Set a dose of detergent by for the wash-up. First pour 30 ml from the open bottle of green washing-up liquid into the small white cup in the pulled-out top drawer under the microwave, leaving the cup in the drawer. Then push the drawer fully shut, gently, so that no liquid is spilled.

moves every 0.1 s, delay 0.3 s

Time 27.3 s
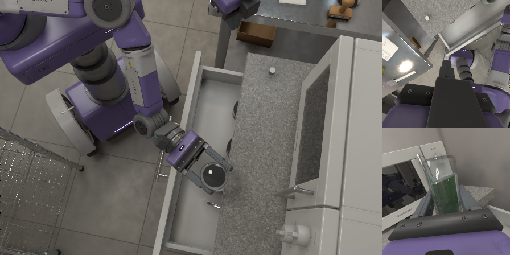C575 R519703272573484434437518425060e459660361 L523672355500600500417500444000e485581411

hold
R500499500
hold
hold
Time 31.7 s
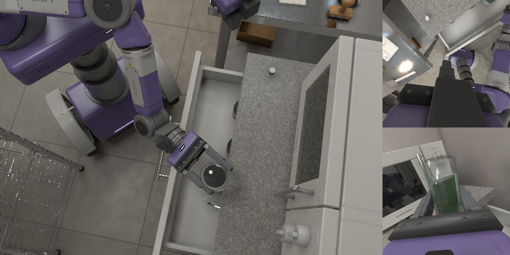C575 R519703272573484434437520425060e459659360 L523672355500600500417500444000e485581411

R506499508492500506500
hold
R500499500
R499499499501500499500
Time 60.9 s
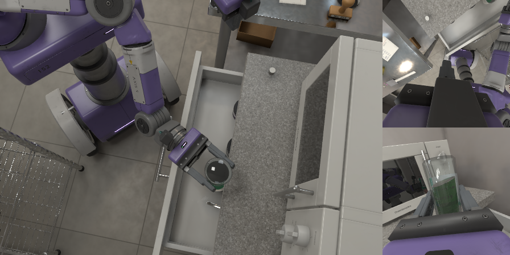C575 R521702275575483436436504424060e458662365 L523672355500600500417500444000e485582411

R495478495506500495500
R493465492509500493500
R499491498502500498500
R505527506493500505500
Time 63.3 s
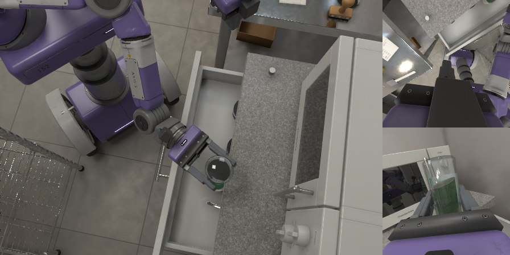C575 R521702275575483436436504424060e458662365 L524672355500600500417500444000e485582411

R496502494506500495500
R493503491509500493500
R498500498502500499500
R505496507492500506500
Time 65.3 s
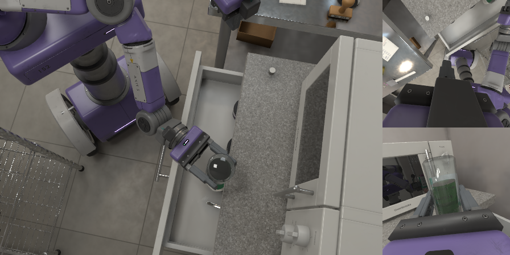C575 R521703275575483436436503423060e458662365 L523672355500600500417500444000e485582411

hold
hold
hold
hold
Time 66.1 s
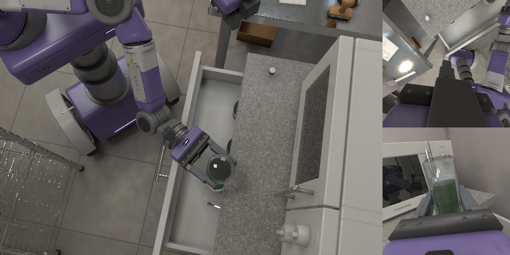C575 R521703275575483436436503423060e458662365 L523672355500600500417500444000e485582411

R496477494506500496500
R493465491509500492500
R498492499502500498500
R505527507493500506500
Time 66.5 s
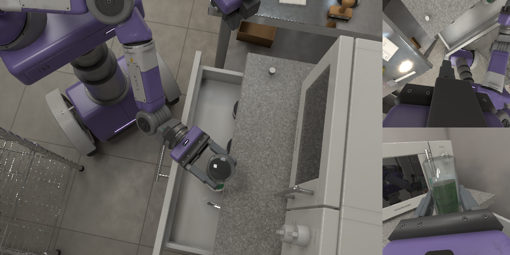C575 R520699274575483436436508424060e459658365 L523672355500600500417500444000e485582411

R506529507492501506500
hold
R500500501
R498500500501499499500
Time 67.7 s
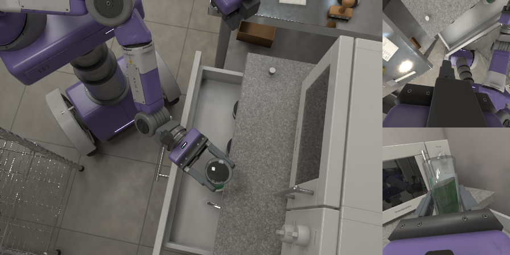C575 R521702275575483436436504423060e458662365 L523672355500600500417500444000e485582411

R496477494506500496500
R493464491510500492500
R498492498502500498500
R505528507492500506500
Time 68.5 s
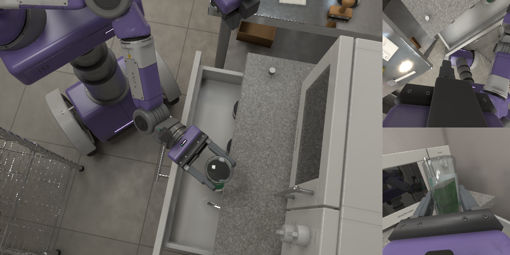C575 R521702275575483436436504424060e458662365 L523672355500600500417500444000e485582411

R496502495506499495500
R493503491509500493500
R499500498502500499500
R505496507493500506500
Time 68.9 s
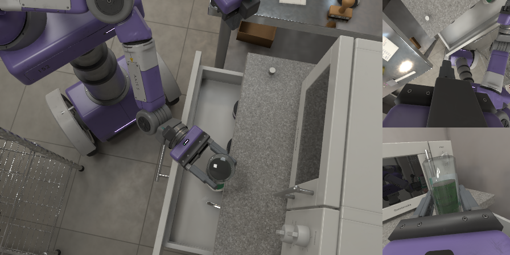C575 R520703274575483436436508424060e458662364 L523672355500600500417500444000e485582411

R506496508492500505500
hold
hold
R499496499501500500500
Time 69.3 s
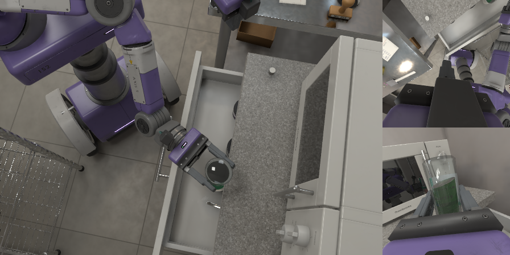C575 R521702275575483436436504424060e458662365 L523672355500600500417500444000e485582411

R496478495506500496500
R493465492510500492500
R498491498502500498500
R505527507492500506500
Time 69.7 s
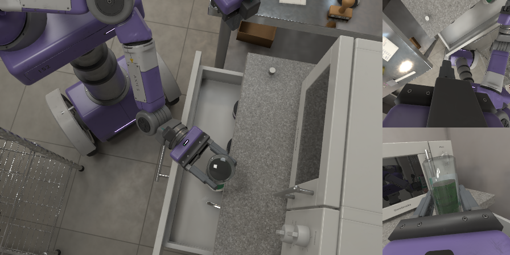C575 R521701275575484436436505424060e459659365 L523672355500600500417500444000e485582411

R506530507492500506500
hold
hold
R498499500501500499500
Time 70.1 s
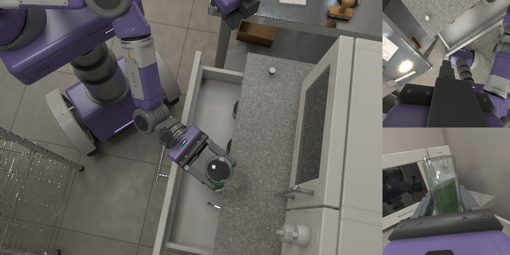C575 R521702275575483436436504423060e458662365 L523672355500600500417500444000e485582411

R496502495506500495500
R493503491509500493500
R498500498502500499500
R505496507493500506500
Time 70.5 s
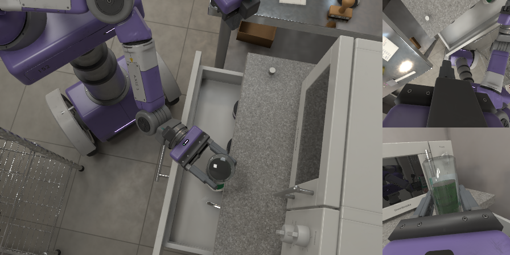C575 R521703275575483436436505423060e458662364 L523672355500600500417500444000e485582411

R506496508492500505500
R503498503
hold
hold
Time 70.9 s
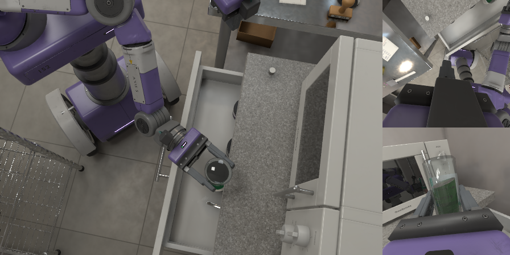C575 R521702275575483436436504423060e458662365 L523672355500600500417500444000e485582411

hold
hold
hold
hold
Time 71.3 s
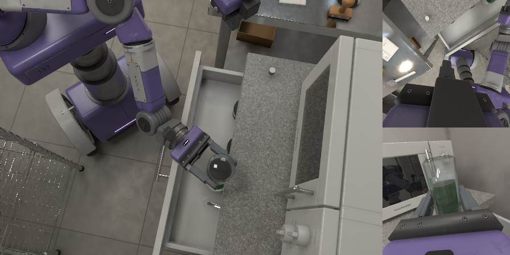C575 R521702275575483436436503423060e458662365 L523672355500600500417500444000e485582411

hold
hold
hold
hold
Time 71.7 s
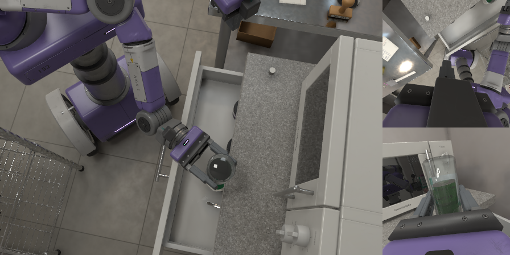C575 R521702275575483436436503423060e458662365 L523672355500600500417500444000e485582411

hold
hold
hold
hold
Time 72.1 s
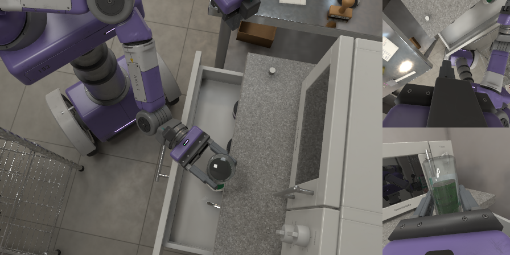C575 R521702275575483436436503423060e458662365 L523672355500600500417500444000e485582411

hold
hold
R495478494506500496500
R492463491510500492500
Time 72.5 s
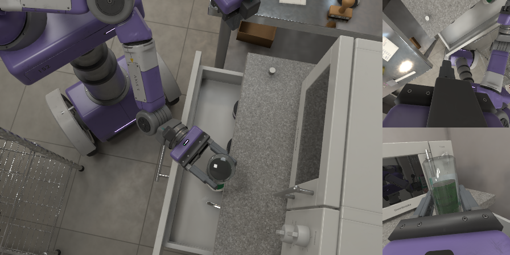C575 R521702275575483436436503423060e458662365 L523672355500600500417500444000e485582411

R499489498502500498500
R506527507492501506500
R506529507492501506500
R502510503
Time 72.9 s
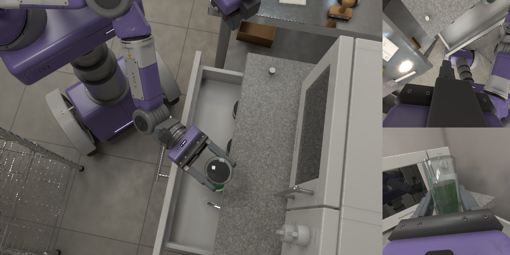C575 R519693273574483435436514424060e459656365 L523672355500600500417500444000e485582411

R499500501
R498500500501499499500
R496502494506500495500
R494503490510500493500
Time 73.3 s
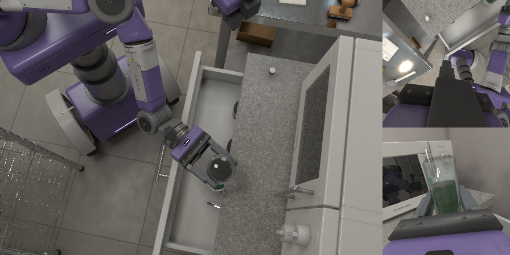C575 R521702275575483436435503424060e458663366 L523672355500600500417500444000e485582411

R499499498502500499500
R505496507492500506500
R506496508492500506500
hold
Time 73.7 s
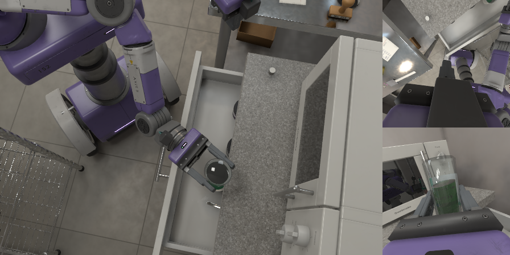C575 R520703273574484435436512424060e458662364 L523672355500600500417500444000e485582411

hold
R498496499501500499500
R495477495506500495500
R494465492510500492500
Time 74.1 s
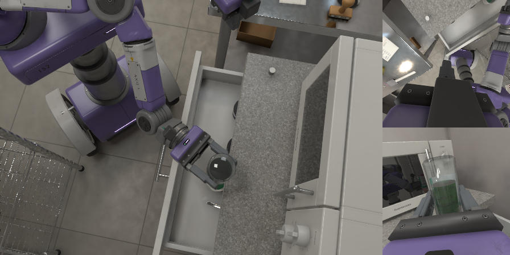C575 R521702275575483436435503424060e458662366 L523672355500600500417500444000e485582411

R499491498502500498500
R505527507492500506500e499524498
R505529507492500506500
R503510503
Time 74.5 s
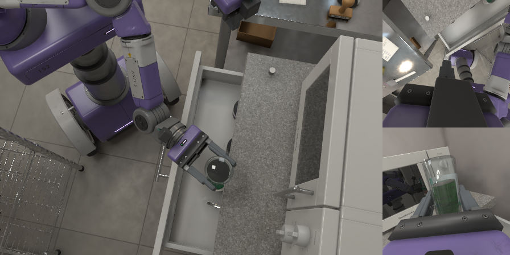C575 R519693273574484434436514424060e459656366 L523672355500600500417500444000e485582411

hold
R498500500501500499500
R495501494506500495500
R493502490509500492500
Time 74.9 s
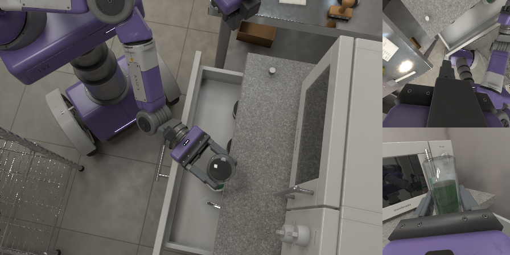C575 R521703275575483436436503424060e458662365 L523672355500600500417500444000e485581411

R499500498501500499500
R506497508492500506500
R506496509493500506500
R502498503497500502500
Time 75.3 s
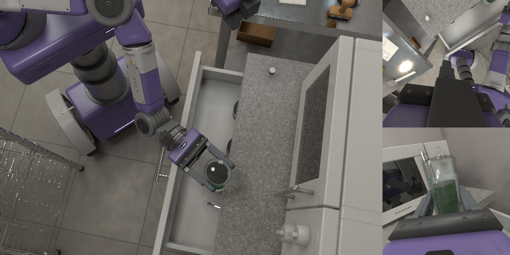C575 R519703273574483435436514424060e458662363 L523672355500600500417500444000e485581411

hold
R499496498501500499500
R496477494506500495500
R493465492510500493500
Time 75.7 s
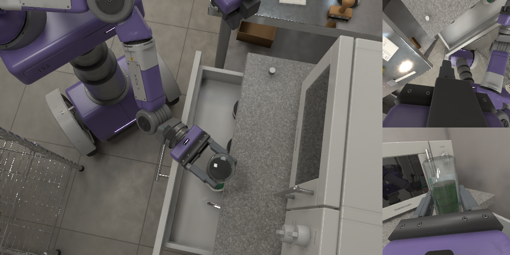C575 R521703275575483436436503424060e458662365 L523672355500600500417500444000e485581411

R498492499502500499500
R505527507492500505500
R506530507492500505500
hold
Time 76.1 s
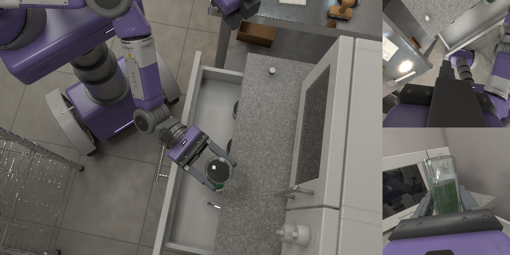C575 R519693273574484435436513424060e459655366 L523672355500600500417500444000e485581411

hold
R499499500501500500500
R496502494506500496500
R493503491510500492500
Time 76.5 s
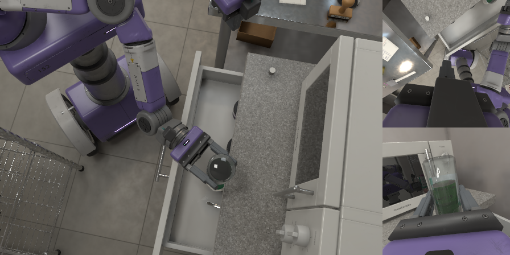C575 R521702275575483436436503424060e458662365 L523672355500600500417500444000e485581411

R498500498502500498500
R505496507492500506500
R506496508492500506500
hold
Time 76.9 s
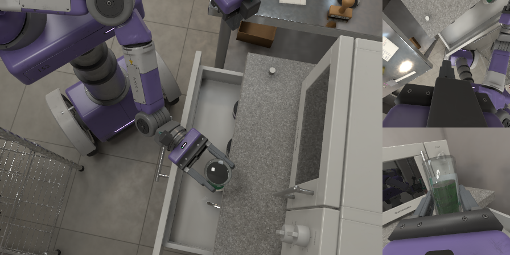C575 R520703273574484435436512424060e458662363 L523672355500600500417500444000e485581411

hold
hold
hold
hold
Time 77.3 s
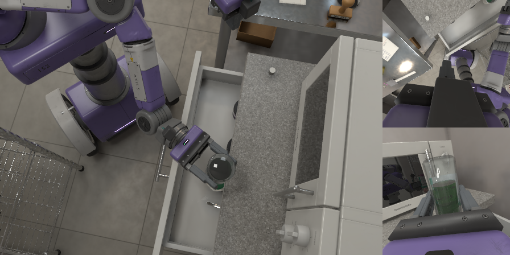C575 R521702275575483436436503424060e458662365 L523672355500600500417500444000e485581411

hold
hold
hold
hold
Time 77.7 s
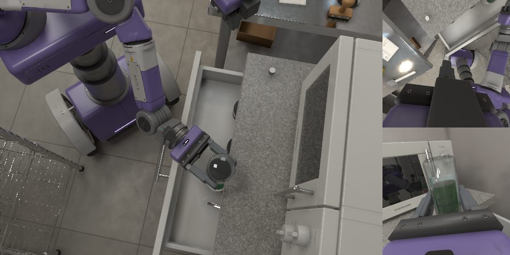C575 R521702275575483436436503424060e458662365 L523672355500600500417500444000e485581411

hold
hold
hold
hold
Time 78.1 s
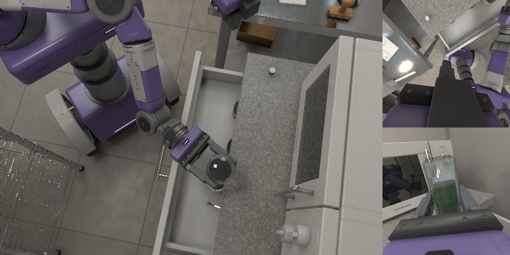C575 R521702275575483436436503424060e458662365 L523672355500600500417500444000e485581411

hold
hold
hold
R496478495506500495500
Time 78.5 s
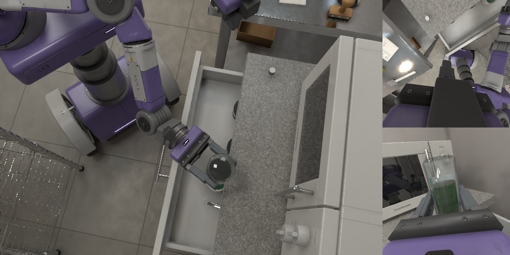C575 R521702275575483436436503424060e458662365 L523672355500600500417500444000e485581411

R493463491510500492500
R499489498502500499500
R505527507492500506500
R505529507492500505500
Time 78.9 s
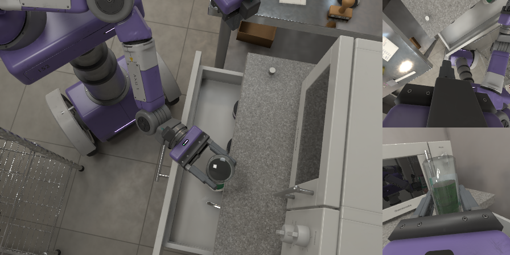C575 R520696274574483435436511424060e459655366 L523672355500600500417500444000e485581411

R502511503497500502500
hold
R499499500501500499500
R496501494506500495500
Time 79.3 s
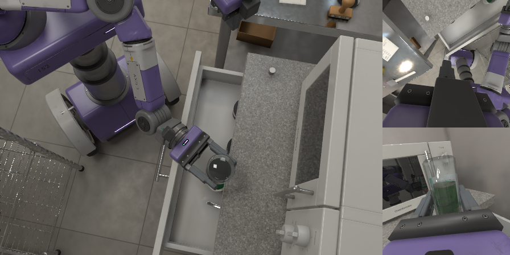C575 R521703275575483436436503424060e458663366 L524672355500600500417500444000e485581411

R494503490510500493500
R498500498502500499500
R505497508492500506500
R506496508492500506500
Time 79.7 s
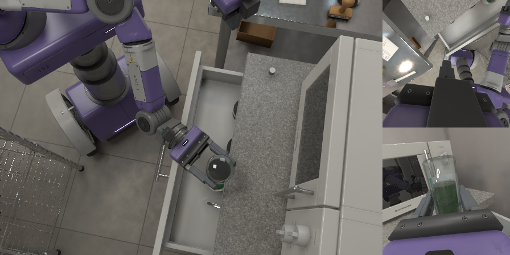C575 R520703273574484435436513424060e458662363 L523672355500600500417500444000e485581411

R503498503
hold
R499496499501500499500
R495478495506500495500
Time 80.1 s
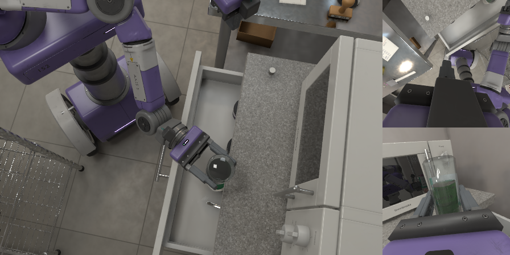C575 R521702275575483436435503424060e458662366 L523672355500600500417500444000e485581411

R493465491509500492500
R499491498502500498500
R505527507492500506500
R505529508492500506500
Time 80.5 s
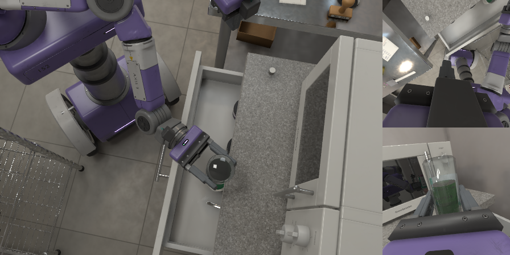C575 R520696274574483435436511424060e459655366 L523672355500600500417500444000e485581411

R502510503
hold
R499500499501500499500
R496502494506500495500
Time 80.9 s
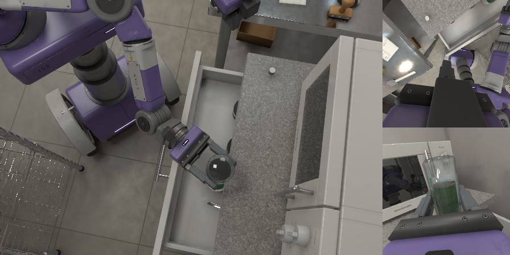C575 R521703275575483436436503424060e458663366 L524672355500600500417500444000e485581411

R493503491509500493500
R498499498502500499500
R505497507492500506500
R506497508492500506500
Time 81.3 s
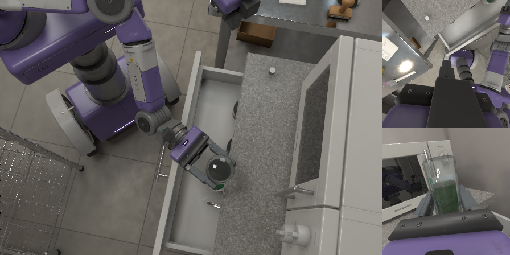C575 R520703273574484435436513424060e458662364 L523672355500600500417500444000e485581411

R503498504
hold
R499496499501500499500
R495478494506500495500
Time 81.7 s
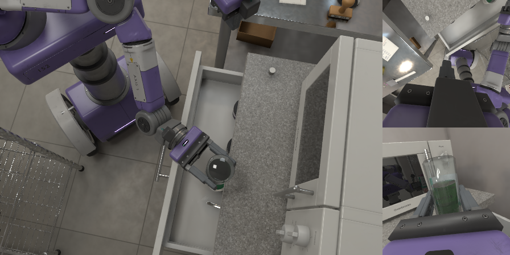C575 R521702275575483436436503424060e458663366 L523672355500600500417500444000e485581411

R493465491509500492500
R499491498502500498500
R506527507493500506500
R506529508492500506500
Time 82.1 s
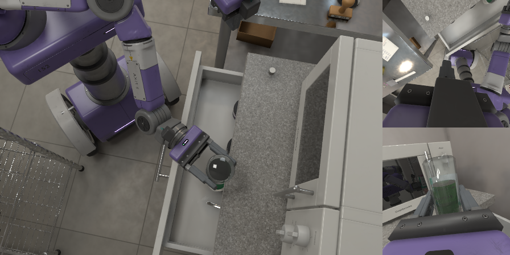C575 R520696274574483435436510424060e459656366 L523672355500600500417500444000e485581411

R502510503
hold
R498500499501500499500
R496502494506500495500e501494490
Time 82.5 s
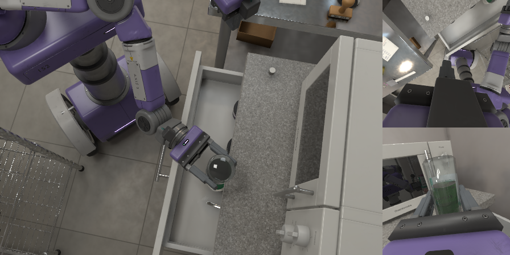C575 R521703275575483436436503424060e458663366 L524672355500600500417500444000e485581411

R494503491510500493500e502489483
R499499498502500498500e501490490
R505496508492500506500e500495503
R506496508492500506500
